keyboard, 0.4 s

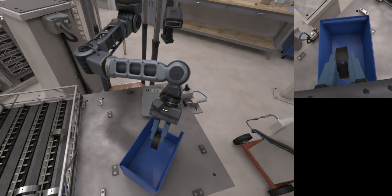R 54 427 205, -22 82 -53, -91 1 40, 23. Camera 610, 3 74 67, 100 -4 0

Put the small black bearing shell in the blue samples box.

> a2 f9 s9 e5 x23
